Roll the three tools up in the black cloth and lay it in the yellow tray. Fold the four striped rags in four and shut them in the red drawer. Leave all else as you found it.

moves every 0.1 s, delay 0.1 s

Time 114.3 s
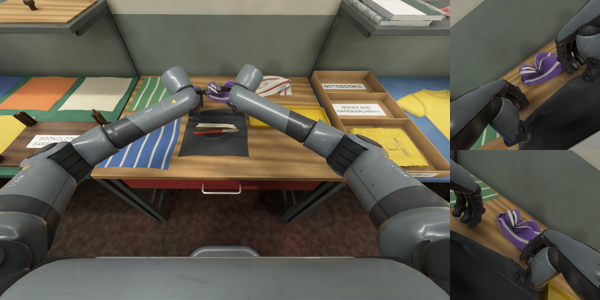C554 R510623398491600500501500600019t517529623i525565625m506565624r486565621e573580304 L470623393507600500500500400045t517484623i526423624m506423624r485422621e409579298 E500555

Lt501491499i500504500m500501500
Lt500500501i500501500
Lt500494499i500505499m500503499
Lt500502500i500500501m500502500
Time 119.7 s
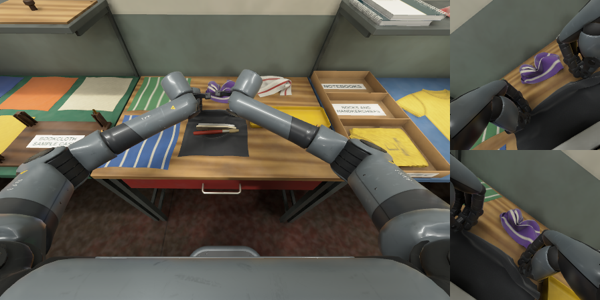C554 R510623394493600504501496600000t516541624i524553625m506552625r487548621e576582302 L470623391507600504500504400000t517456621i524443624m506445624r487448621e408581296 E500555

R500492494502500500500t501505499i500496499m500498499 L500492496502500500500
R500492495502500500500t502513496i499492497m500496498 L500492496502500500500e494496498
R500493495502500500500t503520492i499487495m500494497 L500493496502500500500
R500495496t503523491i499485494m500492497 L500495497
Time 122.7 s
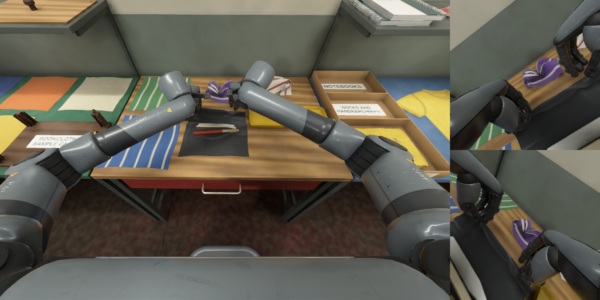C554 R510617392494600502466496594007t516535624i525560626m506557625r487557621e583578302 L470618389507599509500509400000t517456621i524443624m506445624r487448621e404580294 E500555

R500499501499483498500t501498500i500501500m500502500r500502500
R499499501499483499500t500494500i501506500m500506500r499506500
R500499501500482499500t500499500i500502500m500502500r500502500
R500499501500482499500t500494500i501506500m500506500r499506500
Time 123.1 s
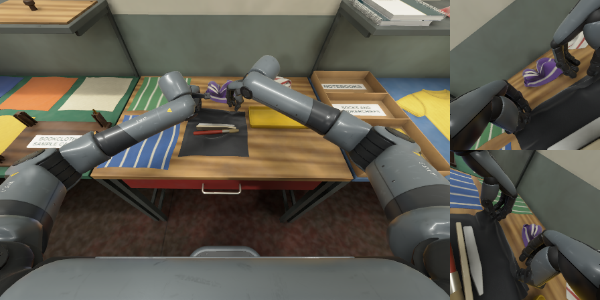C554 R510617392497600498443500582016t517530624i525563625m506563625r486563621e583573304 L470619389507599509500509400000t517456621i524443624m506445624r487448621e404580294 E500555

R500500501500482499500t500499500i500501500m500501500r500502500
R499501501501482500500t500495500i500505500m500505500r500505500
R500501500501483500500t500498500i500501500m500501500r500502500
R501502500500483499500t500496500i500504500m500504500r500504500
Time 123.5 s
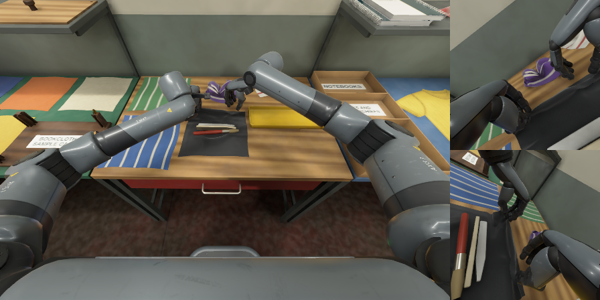C554 R509617392498600498422500563025t516526624i525567625m506567625r486568621e581571306 L470619389507599509500509400000t517456621i524443624m506445624r487448621e404580294 E500555

R500503501500482499500t500498500i500501500m500501500r500501500
R499504501501482499500t500496500i500503500m500504500r500503500
R499504501501482500500t500499500i500501500m500501500r500501500
R500503501501482500500t500497500i500503500m500503500r500503500
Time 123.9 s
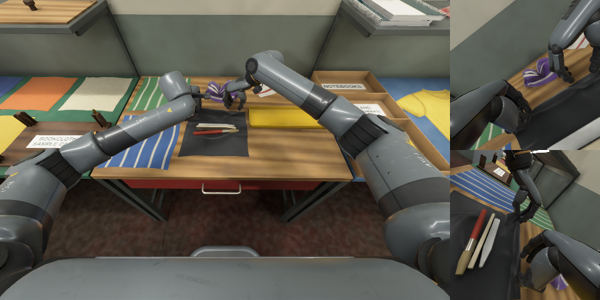C554 R509619393500600498408500540032t516523624i526571625m506571625r485571621e576569309 L470619389507599509500509400000t517456621i524443624m506445624r487448621e404580294 E500555

R500505500501483499500t500498500
R499505500501484499500i500502500m500502500r500502500
R499505500501484500500
R500504501501487500500
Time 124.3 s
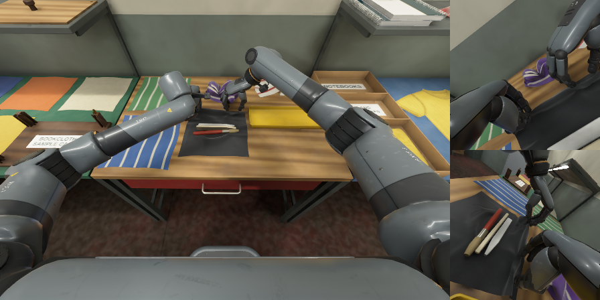C554 R509621393500600499401500514037t516520624i526573625m506574625r485574621e568567311 L470619389507599509500509400000t517456621i524443624m506445624r487448621e404580294 E500555

R500503500500492500500
R500500500500496500500
hold
hold
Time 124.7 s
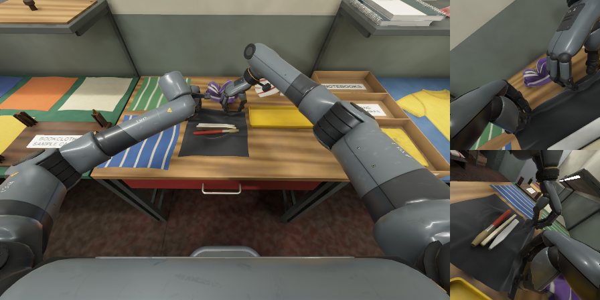C554 R509622393500600500400500500037t516520624i526574625m506574625r485574621e561565313 L470619389507599509500509400000t517456621i524443624m506445624r487448621e404580294 E500555

R500500500
hold
R500501501
R500501502
R500502502
R500503502
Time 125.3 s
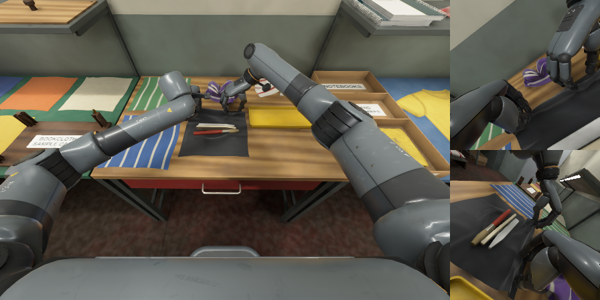C554 R509622393500600500400500500037t516520624i526574625m506574625r485574621e560565313 L470619389507599509500509400000t517456621i524443624m506445624r487448621e404580294 E500555

R500505502
R500505501
R500506500
R500506500
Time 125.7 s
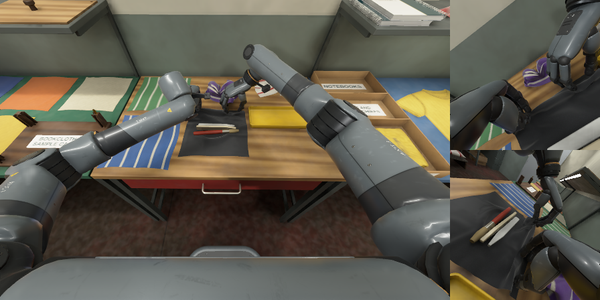C554 R509624394500600500400500500037t516520624i526574625m506574625r485574621e558564314 L470619389507599509500509400000t517456621i524443624m506445624r487448621e404580294 E500555

R500504500
R500503500
Rt501499500
Rm500501500
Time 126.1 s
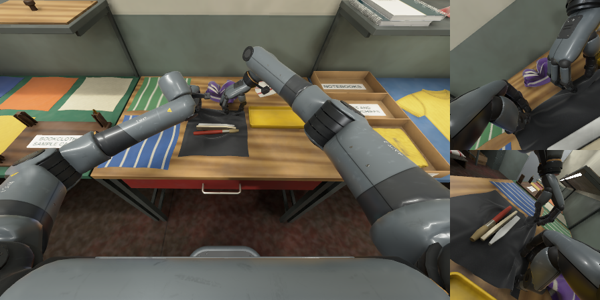C554 R509626394500600500400500500038t516520624i526574625m506574625r485574621e556565314 L470618389507599509500509400000t517456621i524443624m506445624r487448621e404580294 E500555

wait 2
Ri500501500
Ri500499500r500498500
Rt500506499i500496499m500498499r501493500
Rt501512498i499492499m500496499
Rt501517497i499491498m500495499
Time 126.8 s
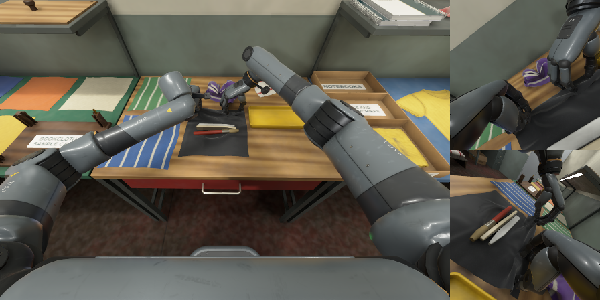C554 R509626394500600500400500500035t517521623i526571624m506573624r485570621e556565314 L470619389507599509500509400000t517456621i524443624m506445624r487448621e404580294 E500555

Rt501515497i499491498m500495499r500498500
Rt501511497i499492498m500495499r500497500
Ri499492499m500496500r500497500
Rt500504499m500496500r500496500
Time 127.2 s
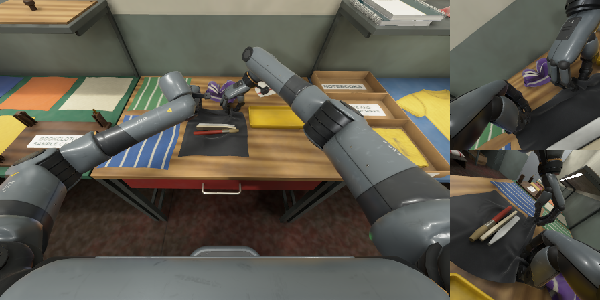C554 R509626394500600500400500500010t518539620i525564623m506567623r486566621e556565314 L471619389507599509500509400000t517456621i524443624m506445624r487448621e404580294 E500555

Rt500500501r500497500
Rr500497500
Rt500497502i500497500r500497500
Rt500500501i500496500m500499501r500497500
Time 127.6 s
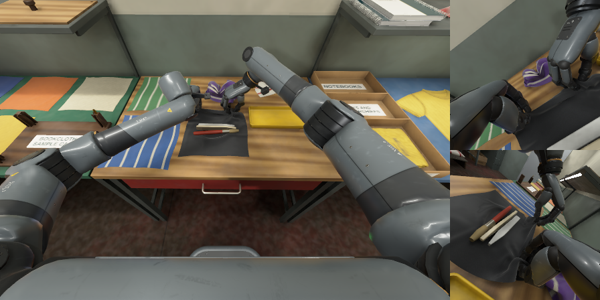C554 R509626394500600500400500500007t518540620i525561623m506564623r486562621e556565314 L471619389507599509500509400000t517456621i524443624m506445624r487448621e404580294 E500555

Rt500505499i499494499m500497500
Rt500508497i499492497m500496499r500498500
Rt500508497i499491497m500495499r500497500
Rt500504499i500494499m500497500
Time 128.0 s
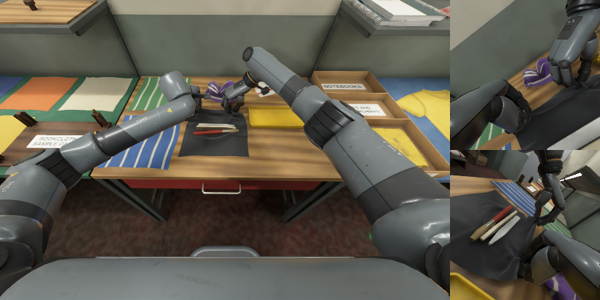C554 R509626394500600500400500500000t518543620i525558623m506561623r486559621e556565314 L470619389507599509500509400000t517456621i524443624m506445624r487448621e404580294 E500555

Rt501505498i499493498
Rt501507498i499492498m500497500r500498500
Rt501508497i499492497m500497499
Ri499491497m500497499
Rt501509497m500497499r500498500
Rm500497499
Ri499490497m500497499
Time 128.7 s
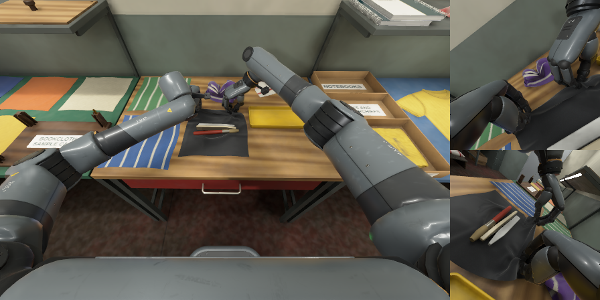C554 R509626394500600500400500500000t517544620i524558624m506558623r487554621e556565314 L471619389507599509500509400000t517456621i524443624m506445624r487448621e404580294 E500555

hold
Rm500496499
Rt501510496i499489496r500499500
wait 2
R501499500500502499500 L500499500
R501496499500503499500 L500498500
R501491497499505500500 L500497498
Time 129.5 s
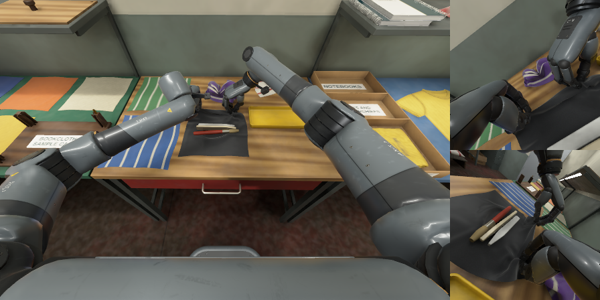C554 R509625394500600500400500501000t517544621i524557624m506557624r487553621e557565314 L471619389507599509500509400000t517456621i524443624m506445624r487448621e404580294 E500555

R501486495499507500500m500496498 L500496497501500500500
R500484493500509500500e530502495 L500496496502500500500
R499485492500511500500 L500496495
R500486490499513501500 L500495493502500500500
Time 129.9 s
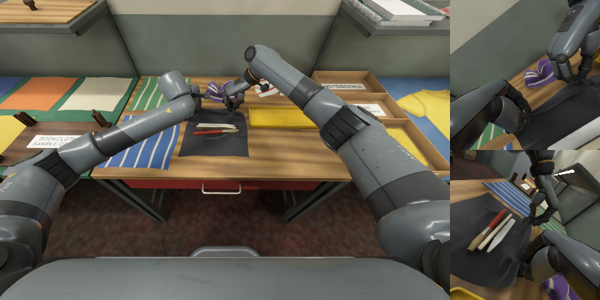C554 R509620392501600499401501512000t517544621i524557624m506557624r487553621e567566312 L470617388507599510500510401000t517456621i524443624m506445624r487448621e403580294 E500555

R500487489499515501500 L501495492502500500500
R500489488499516502500 L500494490503500500500
R500491488500516503500 L500493489503500500500
R500492487501516504500 L500495489503500500500
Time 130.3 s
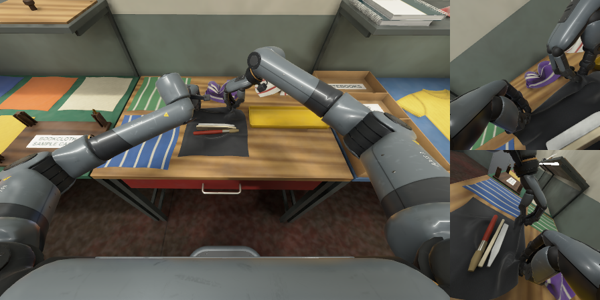C554 R509615388499600498406500533000t517544621i524557624m506557624r487553621e580568307 L470614385507599514500514401000t517456621i524443624m506445624r487448621e401580291 E500555

R500494487501516505500 L500496489504500500500
R500496487502517506500 L500496488504500500500
R500497486502517505500 L500498488503500500500
R501499485502516505500e519507484 L500499488503500500500
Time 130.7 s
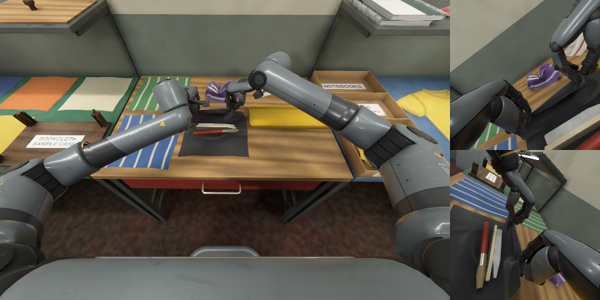C554 R509612382492600502417492556000t517544621i524557624m506557624r487553621e590571301 L470612380507598519500519402000t517456621i524443624m506445624r487448621e398581288 E500555

R501500485502516505500 L500500487503500500500
R500501485503516505500 L500501486504500500500
R500501485503516505500 L500502486504500500500e493501490
R500502485503515504500 L500502486503500500500
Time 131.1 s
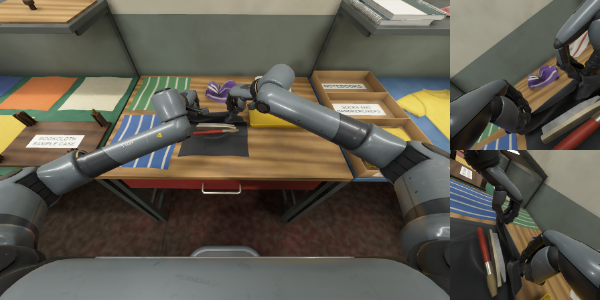C554 R509611376486599509434484574000t517544621i524557624m506557623r487553621e597576293 L470612374507597524500524403000t517456621i524443624m506445624r487448621e395583283 E500555

R500502486503514504500 L500502487502500500500
R500503489503511503500 L500503490502500500500
R500502492502507502500 L500502493
R500501496501504501500
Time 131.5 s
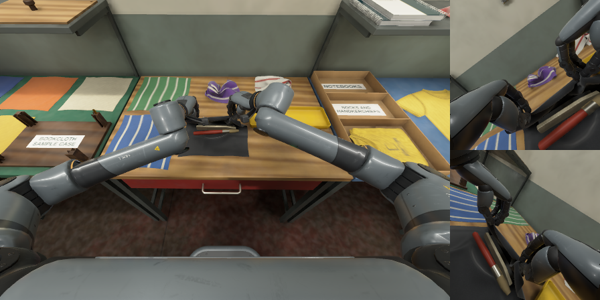C554 R509612370483597517452477585000t517544621i524557624m506556623r487553621e599584286 L470613369507596529500529404000t517456621i524443624m506445624r487448621e393584280 E500555

hold
hold
L500500500
hold
hold
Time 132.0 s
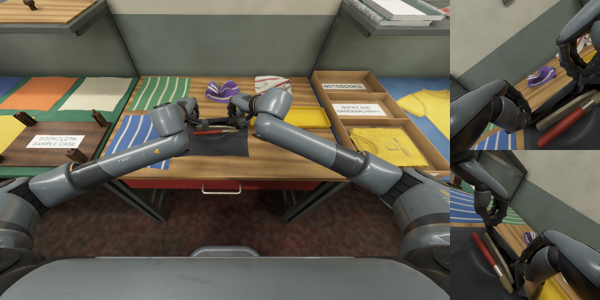C554 R508613369483597518455476586000t517544621i524557624m506556623r487553621e599586285 L470613368507596529500529404000t517456621i524443624m506445624r487448621e393584279 E500555

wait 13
R500500498 L500500498501500500500
R500501496501502501500 L500501496502500500500
R501502493502504501500 L500502493502500500500
R500503491503504501500 L500503492503500500500
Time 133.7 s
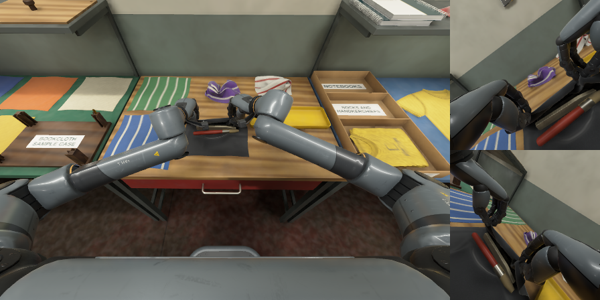C554 R509613368482596520457475587000t517544621i524557624m506556623r487553621e599586284 L471614367507595530500530405000t517456621i524443624m506445624r487448621e392585278 E500555

R500503490504505502500 L500504491503500500500
R500505490503505502500 L500504490503500500500
R500505490503505501500 L500505490503500500500
R500506490503505501500 L500506491503500500500
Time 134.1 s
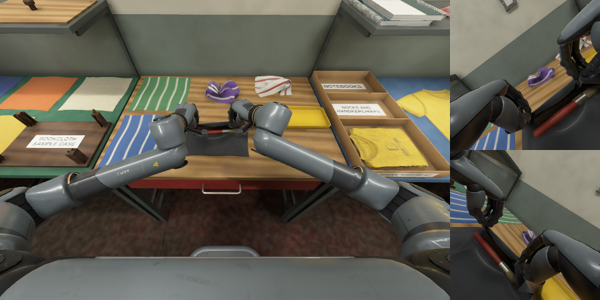C554 R509615364482595526464469588000t517544621i524557624m506556623r487553621e599591279 L470615363507594535500535406000t517456621i524443624m506445624r487448621e391587275 E500555

R500506490503504501500 L500507491503500500500
R500506491503503501500 L500507492
R500508492503503501500 L500507492502500500500
R500509492503503501500e499507490 L500507493502500500500
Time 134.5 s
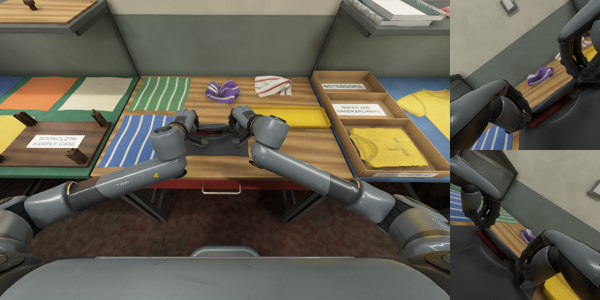C554 R509617360482593531470465588000t517544621i524557624m506556623r487553621e598596273 L471618360507592538500538408000t517456621i524443624m506445624r487448621e391589271 E500555

R500509492502503501500 L500508493502500500500
R500508493502503501500 L500509494502500500500
R500509494502502500500 L500509495
R500508496502501500500 L500508496501500500500
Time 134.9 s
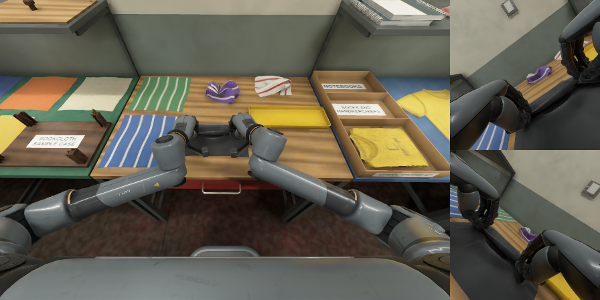C554 R508621357482592535474461588000t517544621i524557624m506556623r487553621e597600269 L470622357507591541500541409000t517456621i524443624m506445624r487448621e390590267 E500555

R500507497 L500506497e498500497
R500505498501501500500 L499505498501500500500e498499498
L499502499
Rt502510496
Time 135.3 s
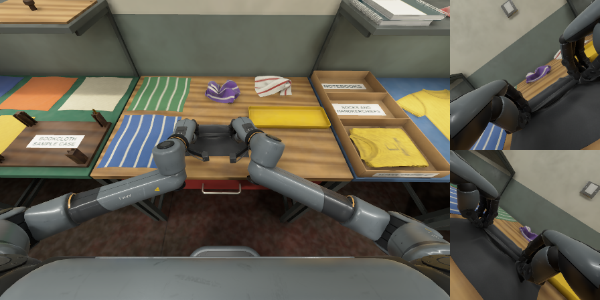C554 R508624356483591537475459588000t517544620i524557624m506556623r487553621e597602266 L470624356507590542500542409000t517456621i524443624m506445624r487448621e390591266 E500555

hold
hold
L500500500
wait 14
R500500500498501500500 L500500500498500500500
R500500500496501499500 L500500500495500500500
